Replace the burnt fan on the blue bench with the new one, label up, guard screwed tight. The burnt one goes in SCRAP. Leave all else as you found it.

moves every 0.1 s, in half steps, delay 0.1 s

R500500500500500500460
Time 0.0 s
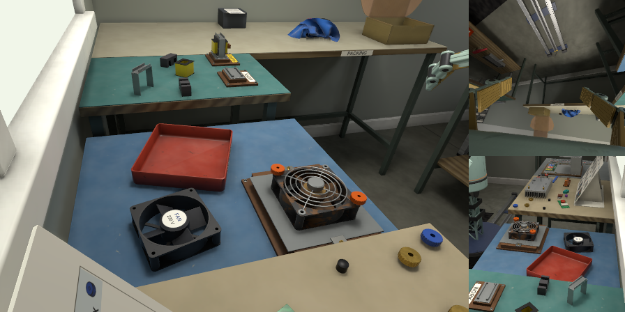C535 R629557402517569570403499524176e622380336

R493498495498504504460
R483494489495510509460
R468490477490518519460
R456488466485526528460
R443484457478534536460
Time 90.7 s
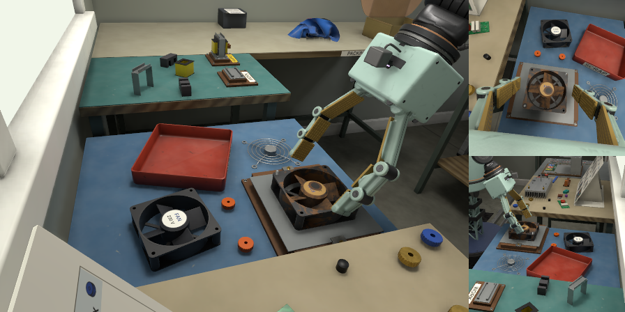C535 R541583355453587486471500596141e612398341

R498526501
R500516500
hold
hold
R500498500500500500472
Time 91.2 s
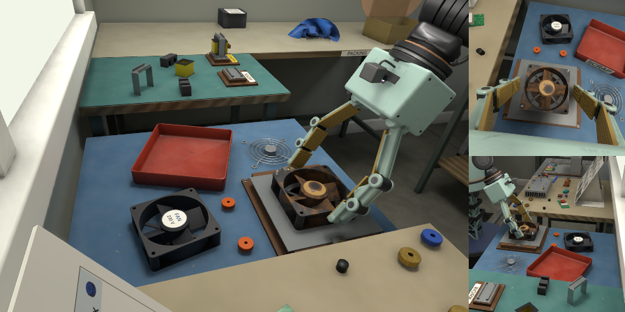C535 R541588355453587486471500596141e611403343

hold
hold
hold
hold
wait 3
R500486500
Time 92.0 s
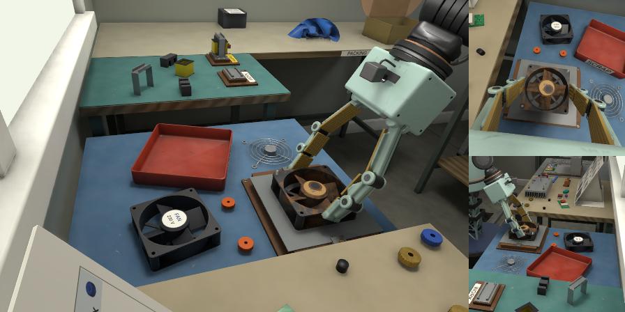C535 R541588355453587486471500596118e611402343

R500470500
R500452500
R500446500
R500450500
R500462500
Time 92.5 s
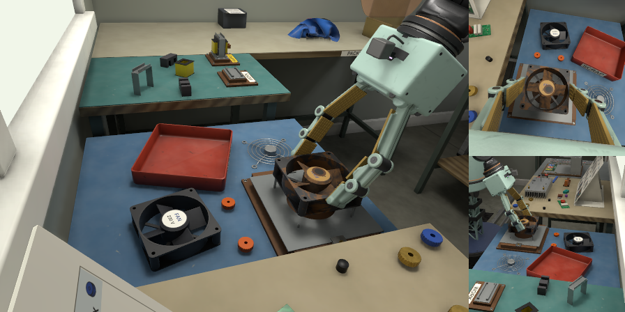C535 R541578355453587486471500596118e613395341

R500480500
hold
hold
hold
R486490509500502500500
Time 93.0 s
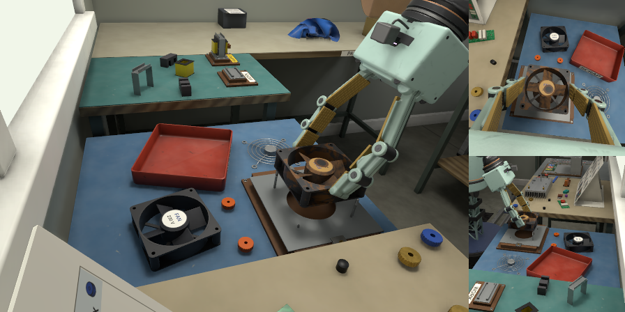C535 R541575355453587486471500596118e615392339

R469484519500504497500
R443486532500508497500
R420490544502512499500
R404492554503516503500
R396492559502516506500
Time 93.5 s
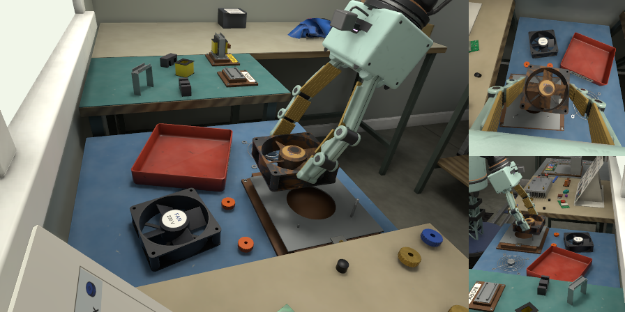C535 R524573365455589489479502598118e611396338

R394494560504516507500
R391494560504516507500
R393494559505518509500
R393494559503518510500
R393500559502516512500
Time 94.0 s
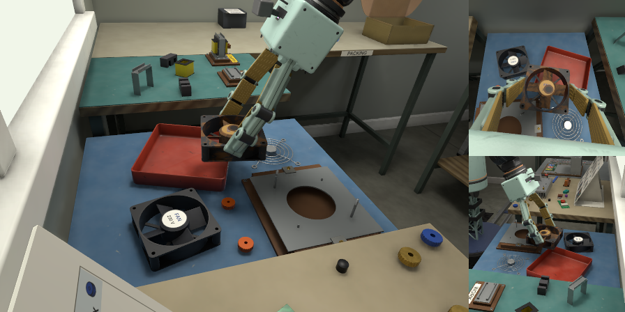C535 R500573379453588495491501600118e604407338

R397510558502516512500
R414526546502516509500
R433540533503514503500
R463552515504510502500
R484558503503508500500
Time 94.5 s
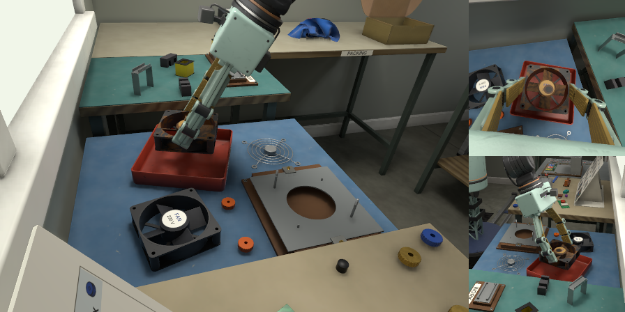C535 R478582392452588502504500600118e594432340

R496554498
R502546499
R503534500
R503522500
R501512502
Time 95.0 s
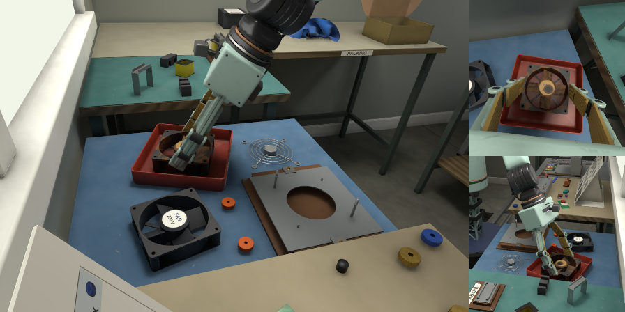C535 R478593392451587503506500600118e592441340

hold
hold
R500504500500500500510
R500502500500500500509
hold
hold
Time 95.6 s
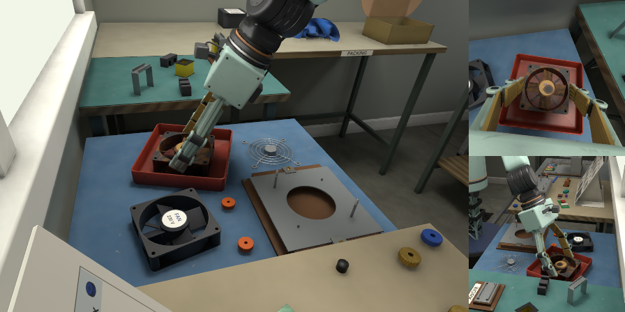C535 R478594392451587503506500600127e592441341

hold
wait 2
R502484499
R502466499500500500513
R499448498501496502500
R499446493498492501500
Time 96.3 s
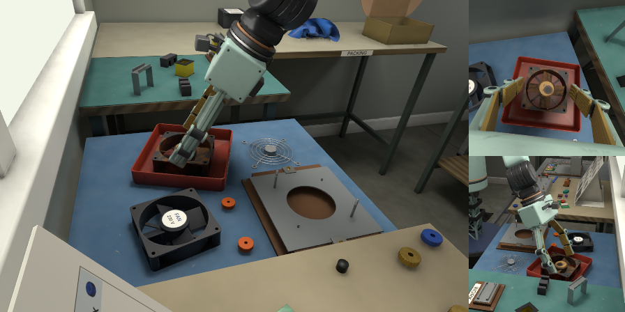C535 R478587392450587503505499600128e593436340

R502450472498484501500
R503456445498476501500
R505472415500472500500
R505484397499470498500
R507494387497470497500
